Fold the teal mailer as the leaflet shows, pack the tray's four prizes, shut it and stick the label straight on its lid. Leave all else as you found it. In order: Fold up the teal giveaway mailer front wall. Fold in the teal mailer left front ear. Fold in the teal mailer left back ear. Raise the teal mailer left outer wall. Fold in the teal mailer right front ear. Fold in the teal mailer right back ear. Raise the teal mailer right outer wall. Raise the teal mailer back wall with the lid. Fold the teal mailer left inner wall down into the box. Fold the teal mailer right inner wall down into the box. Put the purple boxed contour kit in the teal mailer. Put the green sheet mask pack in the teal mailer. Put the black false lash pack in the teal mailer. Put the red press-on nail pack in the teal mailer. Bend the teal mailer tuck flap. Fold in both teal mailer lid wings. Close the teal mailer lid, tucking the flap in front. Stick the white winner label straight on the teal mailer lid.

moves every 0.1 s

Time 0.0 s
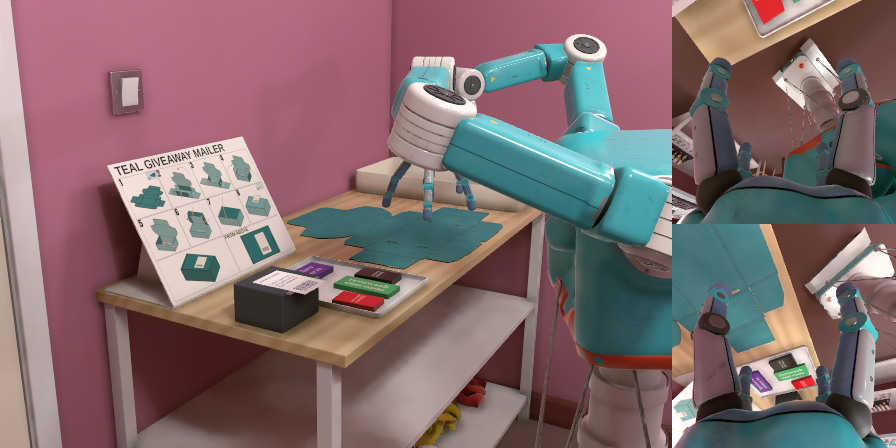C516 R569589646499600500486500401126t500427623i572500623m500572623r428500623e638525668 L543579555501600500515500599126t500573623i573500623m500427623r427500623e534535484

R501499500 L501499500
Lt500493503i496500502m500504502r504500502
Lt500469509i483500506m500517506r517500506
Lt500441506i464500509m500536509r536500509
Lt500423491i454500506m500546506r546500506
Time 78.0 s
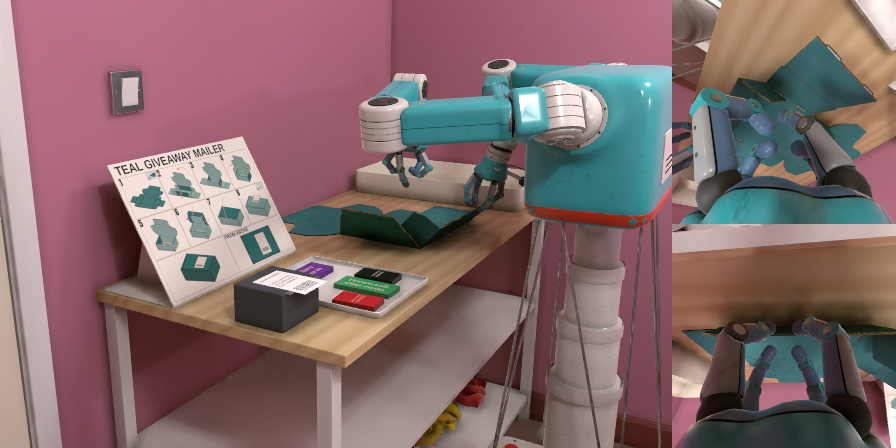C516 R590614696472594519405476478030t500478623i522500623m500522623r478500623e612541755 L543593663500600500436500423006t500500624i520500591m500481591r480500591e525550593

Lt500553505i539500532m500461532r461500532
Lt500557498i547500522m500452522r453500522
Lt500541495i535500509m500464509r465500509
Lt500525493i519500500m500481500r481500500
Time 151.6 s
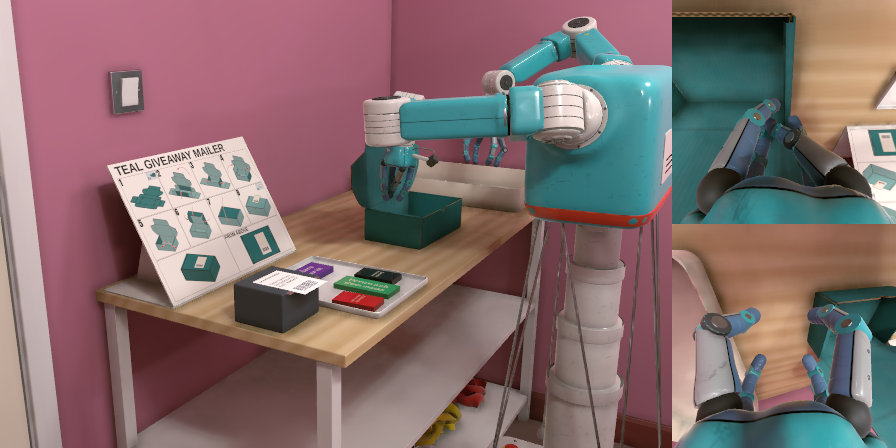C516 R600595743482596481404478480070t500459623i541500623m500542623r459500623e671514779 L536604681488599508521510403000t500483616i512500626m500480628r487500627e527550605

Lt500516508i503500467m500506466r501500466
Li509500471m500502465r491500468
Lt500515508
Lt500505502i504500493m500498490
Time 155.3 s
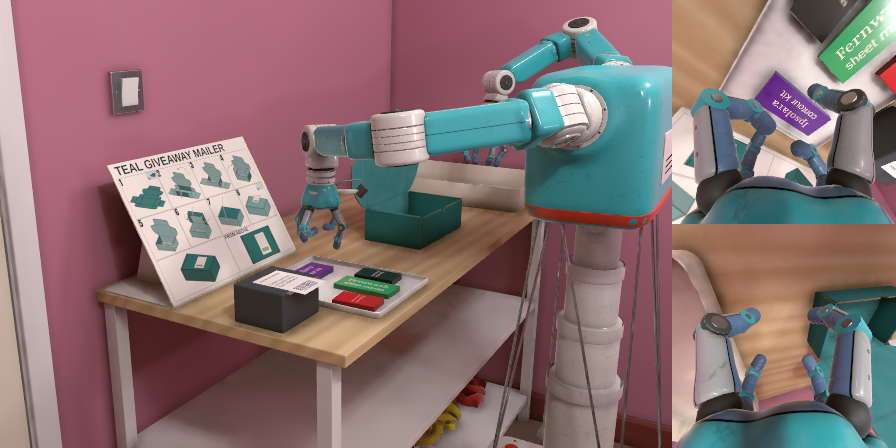C516 R600595743482596481405478480070t500459623i541500623m500542623r459500623e671514779 L492616620499600500583501444070t500541623i519500591m500458623r480500591e530550559

L482504481500494499500
L485503485500495499500
L490502490500497500500
L496501495
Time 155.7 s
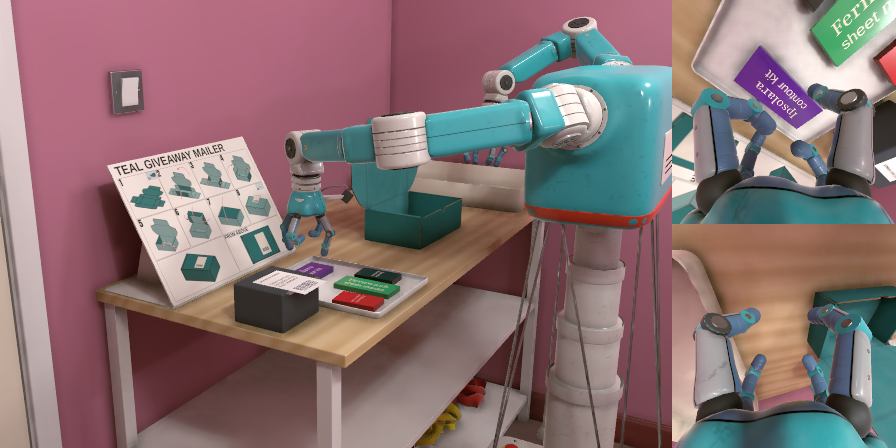C516 R600595743482596481404478480070t500459623i541500623m500542623r459500623e671514779 L486618615500600500586500449070t500541623i519500591m500458623r480500591e530551558

hold
hold
hold
L501508501500499500500
L502517502
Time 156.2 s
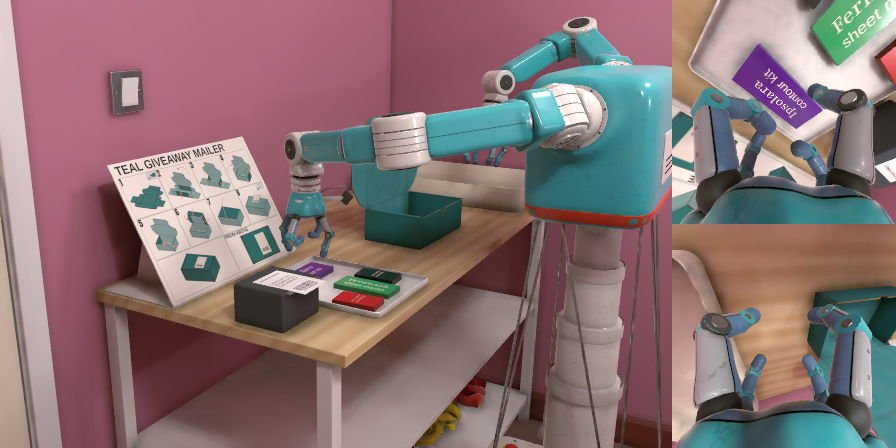C516 R600595743482596481404478480070t500459623i541500623m500542623r459500623e671514779 L486618615500600500586500449070t500541623i519500591m500458623r480500591e530552558

L502522501
L501522501
L501519500
L500513500e499504504
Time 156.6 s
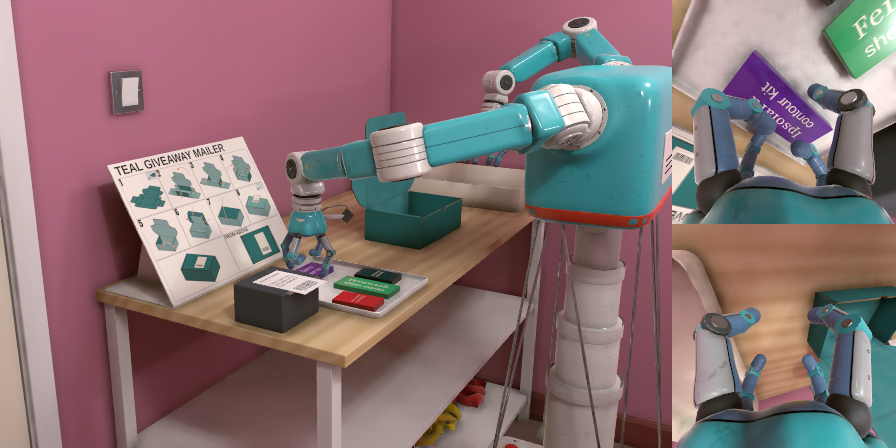C516 R600595743482596481404478480070t500459623i541500623m500542623r459500623e671514779 L487629615500600500587500450070t500541623i519500591m500458623r480500591e530557560

L500507500
hold
L501499499
hold
hold
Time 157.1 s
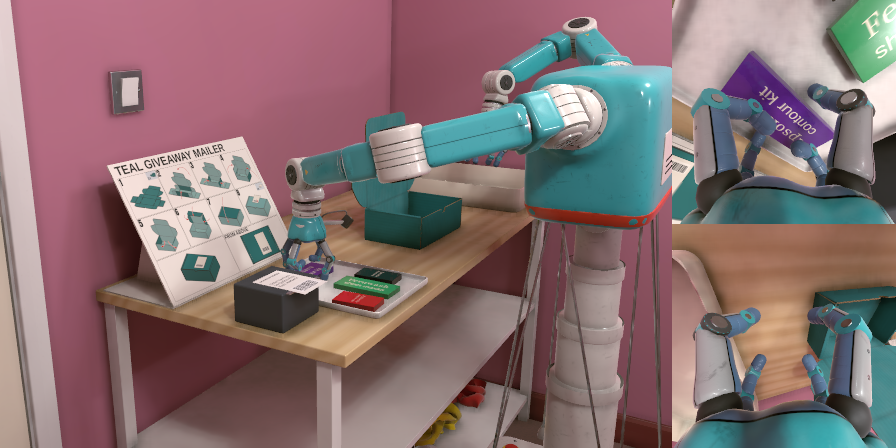C516 R600595743482596481404478480070t500459623i541500623m500542623r459500623e671514779 L487631615500600500587500450070t500541623i519500591m500458623r480500591e530557560

hold
Lt500487500m500513501
Lm500511502
Lm500511501
Lt500493500m500512500
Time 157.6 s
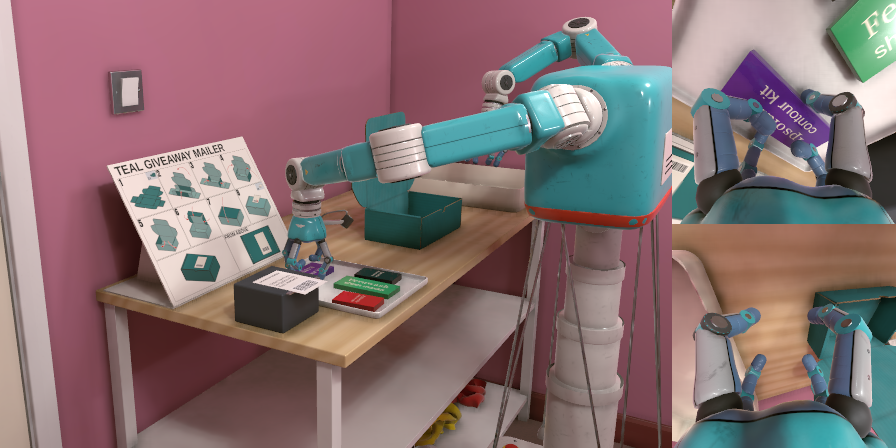C516 R600595743482596481405478480070t500459623i541500623m500542623r459500623e671514779 L487631615500600500587500450055t500533624i519500591m500465625r480500591e530557560

Lt500489498m500514499
Lt500485497
Lt500482495
Lt500479493
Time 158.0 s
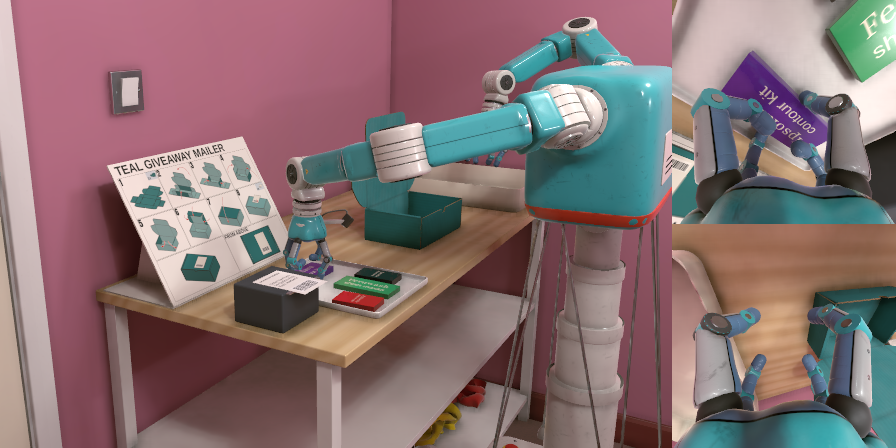C516 R600595743482596481405478480070t500459623i541500623m500542623r459500623e671514779 L487631615500600500587500450053t500530624i519500591m500464627r480500591e530557560

Lt500479491
hold
hold
L501491500
